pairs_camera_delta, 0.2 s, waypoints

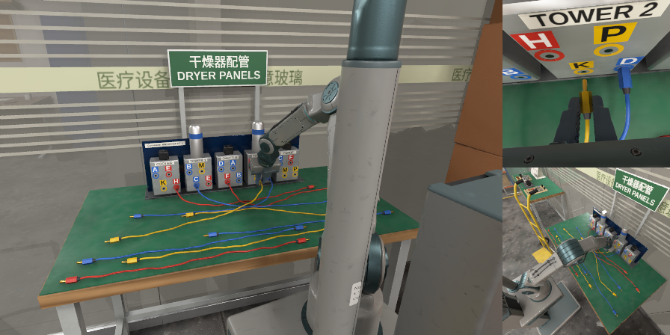R 36 53 1223, -15 63 76, 96 -9 26, 14. Camera 535, 1 -93 -36

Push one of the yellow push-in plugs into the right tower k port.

position x=-1 y=-2 z=+4 grip=-14
